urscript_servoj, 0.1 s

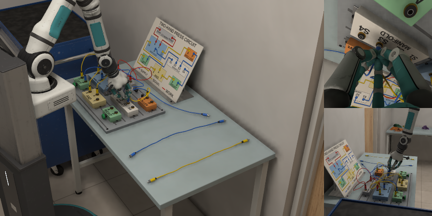R joints -2 33 134 -146 12 93, 503 -15 93, 37 -10 -92, 57 81 14, 6, tips 0 -11 146, 8 -3 146, 7 9 147, -5 9 146, -10 -4 146. Torso joints 793. Base. Camera -770 -1561 1346, 58 59 -55, 71 -70 0
servoj([-0.0294, 0.5844, 2.3457, -2.5428, 0.2032, 1.6281])
rq_move(245)
set_thumb([0.000, -0.011, 0.146])
set_index([0.008, -0.003, 0.146])
set_middle([0.007, 0.009, 0.147])
set_ring([-0.005, 0.009, 0.146])
set_little([-0.010, -0.004, 0.146])
set_torso([0.793])
set_base([0.000, 0.000, 0.0000])

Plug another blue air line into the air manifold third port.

servoj([-0.0281, 0.5769, 2.3413, -2.4820, 0.1812, 1.5670])
rq_move(255)
set_thumb([0.000, -0.007, 0.144])
set_index([0.003, -0.001, 0.142])
set_middle([0.003, 0.003, 0.143])
set_ring([-0.002, 0.002, 0.143])
set_little([-0.003, -0.001, 0.141])
set_base([0.000, 0.000, -0.0004])
